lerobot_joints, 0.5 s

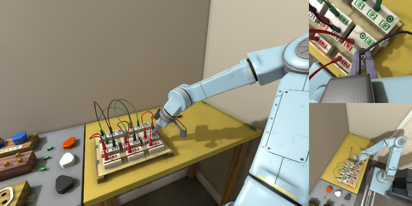R joints 76 41 89 130 -45 31 -25, 468 11 71, 36 44 -82, 77 -64 0, 10. Torso joints 349. Camera 0 198 426, 84 -35 -41, -39 -92 -4
{"j1.pos": 76.1, "j2.pos": 40.6, "j3.pos": 88.9, "j4.pos": 129.9, "j5.pos": -45.5, "j6.pos": 30.7, "j7.pos": -24.7, "grip.pos": 14, "t1.pos": 348.6}

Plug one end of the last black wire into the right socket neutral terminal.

{"j1.pos": 75.0, "j2.pos": 40.5, "j3.pos": 87.1, "j4.pos": 130.2, "j5.pos": -45.8, "j6.pos": 29.7, "j7.pos": -24.2, "grip.pos": 0, "t1.pos": 347.6}
